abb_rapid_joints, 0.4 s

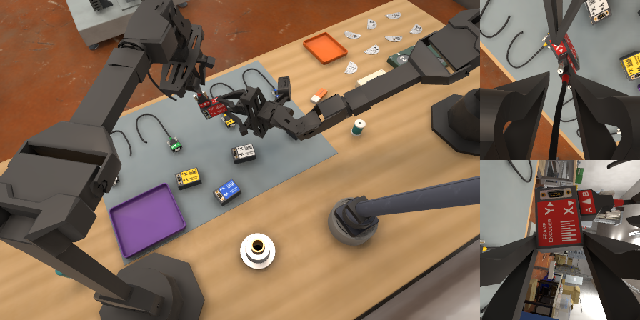R joints 75 43 73 76 -47 21, 368 130 137, 86 49 -15, 6 20 98, 39. L joints 40 6 86 5 75 85, 383 178 210, 12 -20 -97, -71 67 -22, 20. Camera -88 302 678, 47 -21 -86, -48 -88 -5
T_ROB_R: MoveAbsJ [75.1,43.5,73.4,75.6,-46.7,20.7], vmax, fine, tool0;
T_ROB_R: g_MoveTo 39.3;
T_ROB_L: MoveAbsJ [39.9,5.9,86.0,4.7,75.4,85.3], vmax, fine, tool0;
T_ROB_L: g_MoveTo 20.3;

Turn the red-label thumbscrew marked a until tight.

T_ROB_R: g_MoveTo 29.2;
T_ROB_L: MoveAbsJ [38.1,10.0,80.6,8.9,81.2,110.4], vmax, fine, tool0;
